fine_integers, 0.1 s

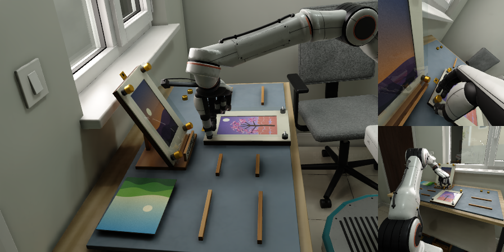R 727 66 68, -1 1 -100, -4 -100 -1, 26, tips 19 43 176, 34 93 178, 9 87 178, -14 61 80, -32 60 72. Base. Camera 647 1109 632, 12 -88 -47, -99 -8 -10
72709,6627,6799,-31274,631,129,2574,1857,4326,17632,3356,9317,17755,888,8744,17788,-1355,6120,7964,-3249,5965,7199,0,0,0

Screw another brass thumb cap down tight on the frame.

72713,6649,6901,-30911,-4472,-1,2584,1898,4337,17600,3379,9386,17778,887,8637,17785,-1446,6090,7939,-3145,5970,7194,2,10,0
